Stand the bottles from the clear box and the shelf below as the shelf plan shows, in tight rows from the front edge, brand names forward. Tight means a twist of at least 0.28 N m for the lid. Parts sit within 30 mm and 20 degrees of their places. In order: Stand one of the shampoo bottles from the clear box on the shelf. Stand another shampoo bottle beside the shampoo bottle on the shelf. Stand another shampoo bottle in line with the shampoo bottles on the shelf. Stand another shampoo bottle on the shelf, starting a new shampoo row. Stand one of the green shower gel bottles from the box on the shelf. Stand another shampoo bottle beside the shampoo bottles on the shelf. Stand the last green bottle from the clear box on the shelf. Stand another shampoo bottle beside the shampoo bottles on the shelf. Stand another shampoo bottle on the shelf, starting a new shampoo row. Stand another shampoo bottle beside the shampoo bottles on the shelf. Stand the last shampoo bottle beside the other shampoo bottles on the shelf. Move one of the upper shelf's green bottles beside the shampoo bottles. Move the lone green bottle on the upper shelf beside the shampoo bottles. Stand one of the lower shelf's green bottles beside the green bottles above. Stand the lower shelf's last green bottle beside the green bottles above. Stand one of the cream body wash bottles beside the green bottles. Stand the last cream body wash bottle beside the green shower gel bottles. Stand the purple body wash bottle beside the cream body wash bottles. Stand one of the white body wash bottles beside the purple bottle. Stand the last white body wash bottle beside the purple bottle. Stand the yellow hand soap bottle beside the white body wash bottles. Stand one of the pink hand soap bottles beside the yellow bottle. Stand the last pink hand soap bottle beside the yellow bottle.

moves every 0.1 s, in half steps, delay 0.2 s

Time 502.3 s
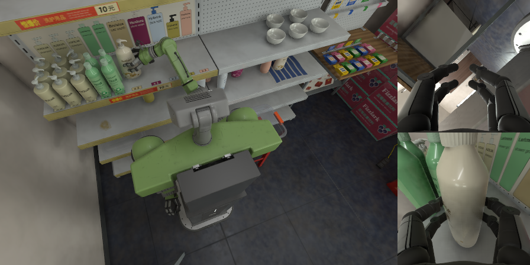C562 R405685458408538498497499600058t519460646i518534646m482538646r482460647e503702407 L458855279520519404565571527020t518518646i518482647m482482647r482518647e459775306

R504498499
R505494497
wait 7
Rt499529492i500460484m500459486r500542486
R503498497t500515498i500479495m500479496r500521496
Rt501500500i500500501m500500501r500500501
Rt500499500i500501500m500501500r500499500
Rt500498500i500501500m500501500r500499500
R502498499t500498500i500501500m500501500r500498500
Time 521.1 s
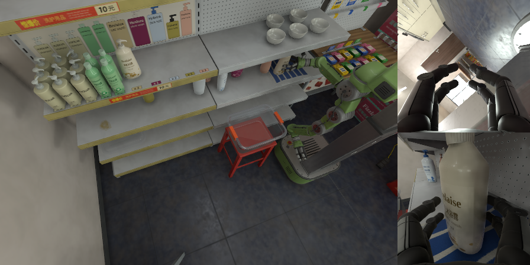C562 R670763544403517517517500598080t518450646i518546646m482549647r482451647e779760473 L710855378519519404566571527020t518518646i518482647m482482647r482518647e710775405

Rt500503500i500495500m500495500r500505500
Rt500503500i500495500m500495500r500500499
Rt500503500i500495500m500501500r500499500
Rt500504500i500499500m500501500
Rt500511499i500485498m500484498r500518499
Rt500523497i500468492m500466493r500535494
Rt500532493i500455484m500454486r500546487
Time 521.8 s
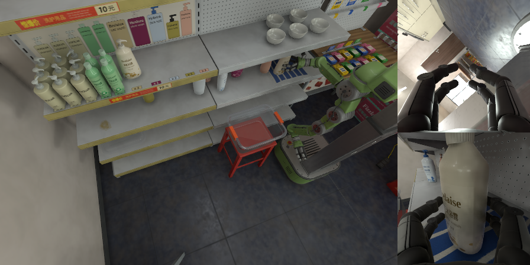C562 R670763544403517517517500598068t518456646i518539647m482544647r482455647e779760474 L710855378519519404566571527020t518518646i518482647m482482647r482518647e710775405

hold
hold
Ri500458485m500457487
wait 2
R503490497
R505480491
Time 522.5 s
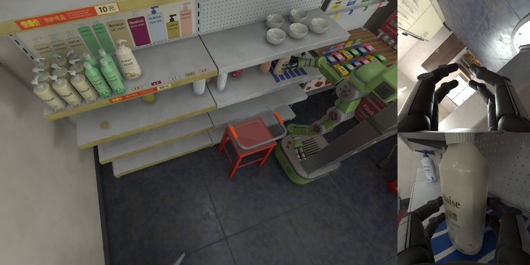C562 R670763544403517517517500598064t518457646i518537646m482542646r482456647e779760474 L710855378519519404566571527020t518518646i518482647m482482647r482518647e710775405

R513474464
R523468436
R532478413
R536480406
R535488404
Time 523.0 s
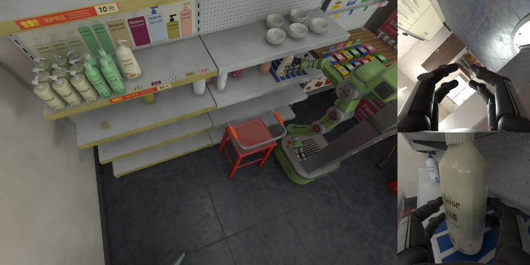C562 R674760533403518518518500598064t518457646i518537646m482542646r482456647e785762465 L710855378519519404566571527020t518518646i518482647m482482647r482518647e710775405

R534488406
R531488407499498504500
R528476412499496504500
R510448430496486505500
R492414450494478507500
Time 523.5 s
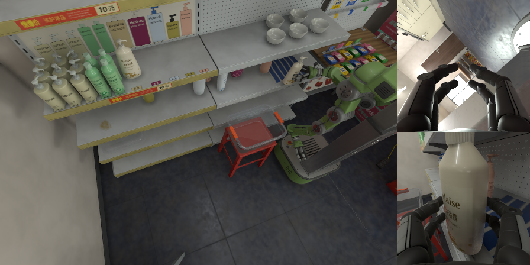C562 R682758509403518517517500599064t518457646i518537646m482542646r482456647e799763448 L710855378519519404566571527020t518518646i518482647m482482647r482518647e710775405

R483386459494470505500
R485374460501468498500
R491362466507476492500
R499360475510486488500
R506356487510500488500
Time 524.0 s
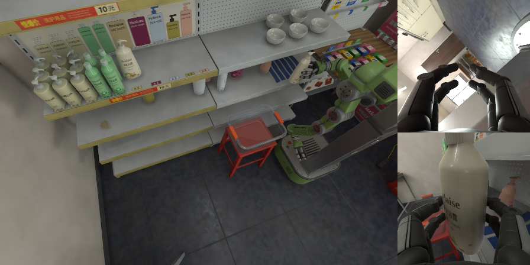C562 R679731497402519495495502600064t518457646i518537646m482542646r482456647e792756455 L710855378519519404566571527020t518518646i518482647m482482647r482518647e710775405

R513358498507512492500
R523360500501522498500e459452526
R531366501496528505500e458466523
R542372498497534512500
R554382495496538513500
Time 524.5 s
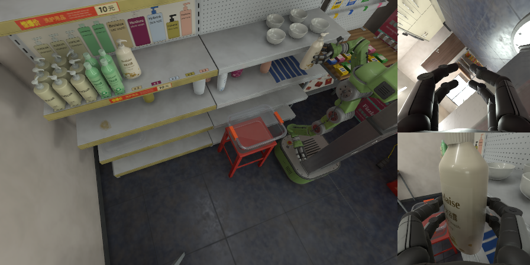C562 R683697496403525507507499600064t518457646i518537646m482542646r482456647e780743463 L710855378519519404566571527020t518518646i518482647m482482647r482518647e710775405

R564416494501538511500
R566450494504534507500
R544478498503520503500
hold
R502500501
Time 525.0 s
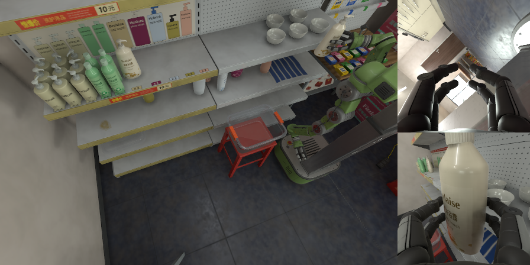C562 R697677496408517535536500593064t518457646i518537646m482542646r482456647e780738460 L710855378519519404565571527020t518518646i518482647m482482647r482518647e710775405

Re456520522
hold
hold
hold
B494502500
B484505500
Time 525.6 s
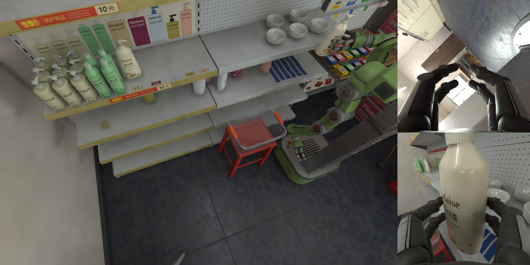C562 R697678496408517535536500593064t518457646i518537646m482542646r482456647e780738460 L710855378519519404565571527020t518518646i518482647m482482647r482518647e710775405

B472509500
B461512500
B451515500
B444517500
B439518500
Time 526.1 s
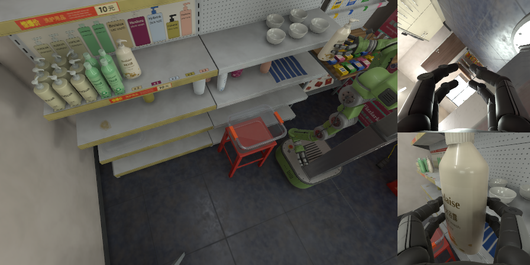C562 R698678480408517535535500594064t518457646i518537646m482542646r482456647e781738443 L710855361519519404565571527020t518518646i518482647m482482647r482518647e711775388

B436519500
B436520500
B437520501
B441518501
B446516500
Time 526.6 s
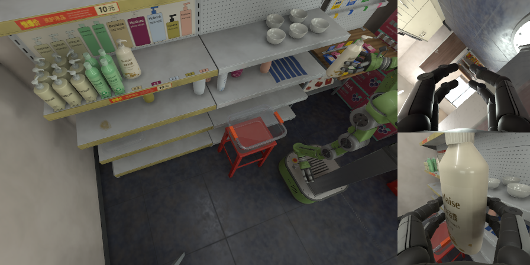C562 R699678445408517535535500594064t518457646i518537646m482542646r482456647e782738409 L712855327519519404565571527020t518518646i518482647m482482647r482518647e712775354

B454514500
B464512500
B475508500
B486504500
hold
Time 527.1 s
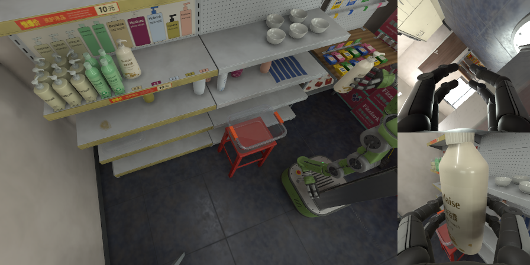C562 R700678421408517535535500593064t518457646i518537646m482541646r482456647e783738386 L713855303519519404565571527020t518518646i518482647m482482647r482518647e713775331

hold
hold
R501496498
hold
hold
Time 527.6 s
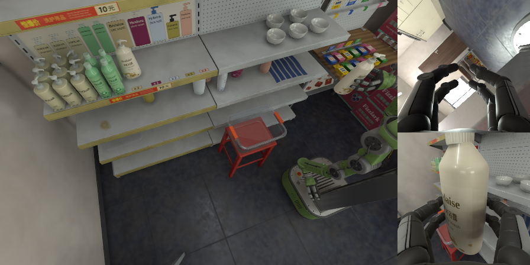C562 R700678422408517535535500594064t518457646i518537646m482542646r482456647e783738385 L713855303519519404565571527020t518518646i518482647m482482647r482518647e713775330

hold
hold
hold
B500501500
B500504500
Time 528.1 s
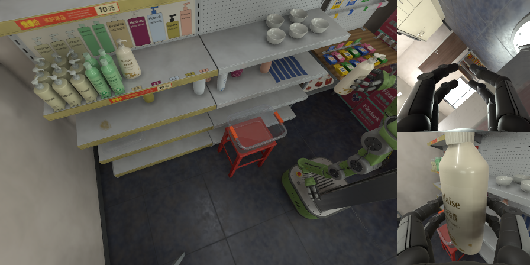C562 R700678421408517535535500594064t518457646i518537646m482542646r482456647e783738384 L713855302519519404565571527020t518518646i518482647m482482647r482518647e713775330

B500510500
B500515500
B501520500
B501525500
B501531500
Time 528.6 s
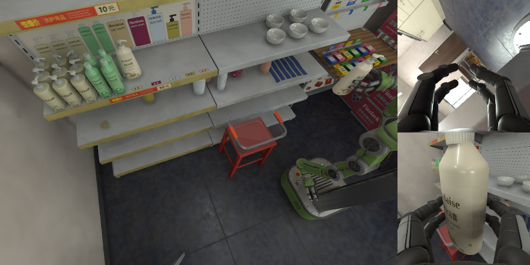C562 R695678419408517535535500594064t518457646i518537646m482542646r482456647e778738383 L708855301519519404565571527020t518518646i518482647m482482647r482518647e708775328

B500535500
B500539501
B500544501
B501548500
B501552500
